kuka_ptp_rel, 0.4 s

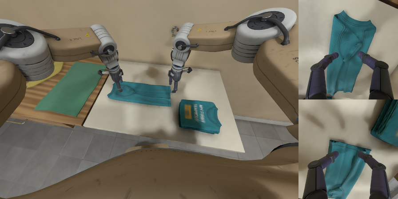R joints 96 11 -118 63 -69 17 -36, 479 -201 884, -1 -1 -100, -100 -1 1, 50, tips 0 -33 146, 0 33 147. L joints 97 -4 -120 52 -64 16 -30, 520 117 898, 14 0 -99, 99 0 14, 50, tips 0 33 146, 0 -33 147. Torso joints 524. Base. Head -7 57. Camera 90 -7 1379, 53 -7 -84, -12 -99 0

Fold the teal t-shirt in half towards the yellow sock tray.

R: PTP_REL {A1 -0.05, A2 -0.22, A3 -0.10, A4 -0.37, A5 -0.01, A6 0.17, A7 -0.12}
L: PTP_REL {A1 -0.07, A2 -0.01, A3 -0.10, A4 -0.21, A5 0.07, A6 0.14, A7 -0.15}
L: GRIP(49.9)
SET_base({forward -10.2, left -106.2, turn_left 11.25})
